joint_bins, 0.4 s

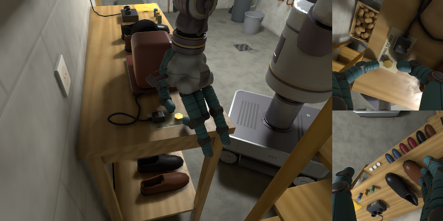R joints -22 43 12 92 -30 60 -41, 642 119 179, 0 0 -100, 0 100 0, 202, tips 0 -119 232, 37 116 235, 0 116 235, -37 116 235. L joints 36 30 -19 97 -6 34 104, 462 753 10, 3 6 -100, 87 -49 -1, 46, tips 0 39 207, 37 -162 208, 0 -35 210, -37 -161 209. Torso joints 30. Camera 315 1222 488, 28 -68 -68, -92 -39 2

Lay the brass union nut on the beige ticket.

128 128 128 128 128 128 128 255 128 128 128 128 128 128 128 128 128 128 128 128 117 103 121 135 123 147 130 58 128 128 128 128 127 127 128 128 128 128 127 127 128
